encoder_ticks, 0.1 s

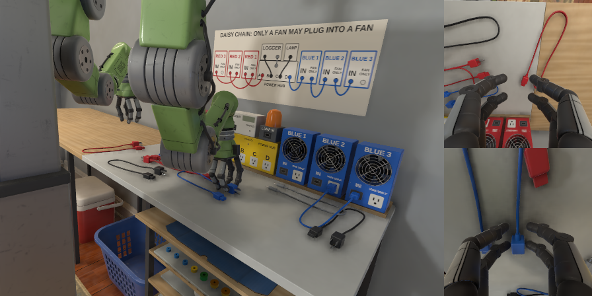R joints -28 -6 28 86 111 147 145, 418 -60 18, 0 -18 -98, 100 0 0, 27, tips 18 -21 146, 18 22 146, -18 21 146, -18 -21 146. L joints 44 -24 76 67 118 155 -19, 371 456 152, 9 0 -100, 1 100 0, 37, tips 19 26 147, 18 -26 147, -18 -26 146, -18 26 147. Torso joints 743. Base. Camera -193 -529 344, 75 62 -26, 65 -75 9
1727,1981,2370,3023,3307,3725,3697,27,18,-21,146,18,22,146,-18,21,146,-18,-21,146,2548,1777,2912,2811,3388,3812,1836,37,19,26,147,18,-26,147,-18,-26,146,-18,26,147,743,0,0,2048

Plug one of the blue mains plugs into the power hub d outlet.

1727,1981,2370,3023,3307,3725,3697,20,18,-18,146,18,18,146,-18,18,146,-18,-18,146,2548,1777,2912,2811,3388,3813,1836,37,19,27,147,18,-27,146,-18,-26,147,-18,27,146,743,0,0,2048
